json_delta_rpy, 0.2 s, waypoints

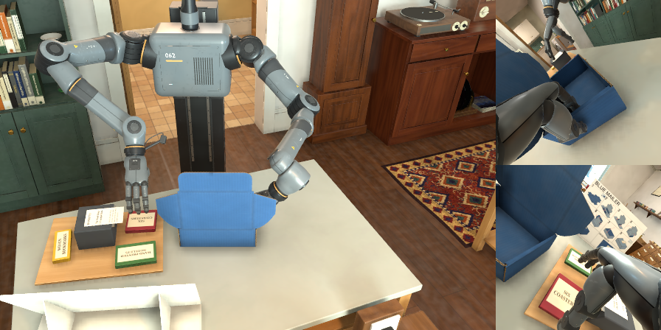R 553 -119 909, 3 1 -100, 99 10 3, 96, tips 17 -16 120, 30 110 121, 6 111 122, -18 110 119. L 595 229 850, 2 -8 -100, -3 100 -8, 3, tips 16 -32 124, 24 -52 124, 6 -53 124, -14 -43 56. Base. Camera 1665 203 1829, -81 1 -58, 0 100 1

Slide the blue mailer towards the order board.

{"right": {"position": {"x": 1.1, "y": -0.2, "z": -0.6}, "rotation": {"roll": 0.0, "pitch": 0.1, "yaw": 0.0}, "thumb": {"thumb_x": 0.0, "thumb_y": -0.9, "thumb_z": -0.7}, "index": {"index_x": 0.4, "index_y": 0.4, "index_z": 0.5}, "middle": {"middle_x": 0.0, "middle_y": -0.9, "middle_z": 0.0}, "ring": {"ring_x": -0.5, "ring_y": -0.1, "ring_z": 0.1}}, "left": {"position": {"x": 0.0, "y": -1.0, "z": -4.2}, "rotation": {"roll": 4.7, "pitch": 0.6, "yaw": 0.0}, "grip": 0.00, "thumb": {"thumb_x": 5.1, "thumb_y": -33.6, "thumb_z": -14.5}, "index": {"index_x": -1.8, "index_y": 24.9, "index_z": -14.4}, "middle": {"middle_x": 0.0, "middle_y": 12.6, "middle_z": -6.5}, "ring": {"ring_x": 0.1, "ring_y": 0.0, "ring_z": -0.1}}}
